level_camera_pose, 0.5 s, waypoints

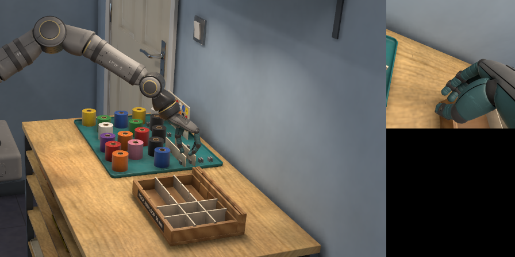R 30 710 1715, 1 100 1, 97 -1 -24, 13, tips 13 26 104, 18 52 106, 4 52 105. Base. Camera 803, 2 35 94, 100 -7 0
R507677679501600501597499476013t500500500i500500500m500500500 B500500500

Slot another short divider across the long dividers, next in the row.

R507680718504600502593495536013t500499500
